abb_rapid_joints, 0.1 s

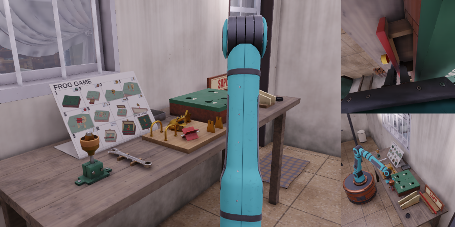R joints 4 16 98 -23 43 46, 880 -114 828, 41 -30 -86, 58 81 0, 10. Base. Camera -584 81 1224, 95 13 -28, 13 -99 -3
MoveAbsJ [3.8,15.7,97.6,-23.4,42.5,45.7], vmax, fine, tool0;
g_MoveTo 9.6;
Set_base [0.0,0.0,0.0];

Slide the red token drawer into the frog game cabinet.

g_MoveTo 21.6;
Set_base [0.2,0.0,0.0];
